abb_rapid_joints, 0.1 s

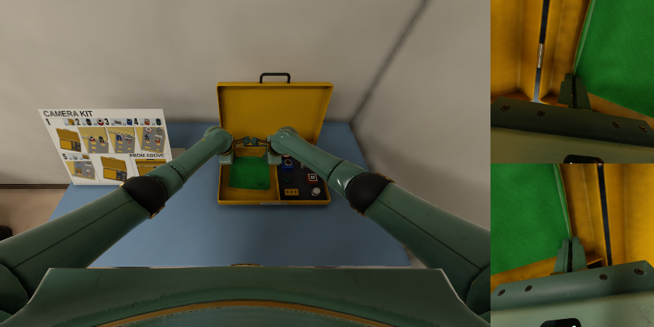R joints 48 9 -60 49 57 -61 -41, 577 -89 31, 34 19 -92, 94 1 34, 4. L joints 46 -1 -46 42 46 -63 -44, 579 51 30, 33 -19 -92, -94 0 -34, 4. Torso joints 431. Base. Head 0 56. Camera 109 0 676, 56 0 -83, 0 -100 0
T_ROB_R: MoveAbsJ [47.9,8.9,-59.5,49.1,57.4,-60.9,-40.7], vmax, fine, tool0;
T_ROB_R: g_MoveTo 3.9;
T_ROB_L: MoveAbsJ [45.7,-0.8,-46.1,42.0,46.0,-63.4,-43.9], vmax, fine, tool0;
T_ROB_L: g_MoveTo 3.9;
Set_torso [430.5];
Set_base [0.0,0.0,0.0];
Set_head [0.0,55.9];

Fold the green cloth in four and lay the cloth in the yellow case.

T_ROB_R: MoveAbsJ [48.0,8.8,-59.5,48.9,57.5,-60.8,-40.9], vmax, fine, tool0;
T_ROB_R: g_MoveTo 27.9;
T_ROB_L: MoveAbsJ [45.7,-0.8,-46.1,42.0,45.7,-63.4,-43.3], vmax, fine, tool0;
T_ROB_L: g_MoveTo 27.9;
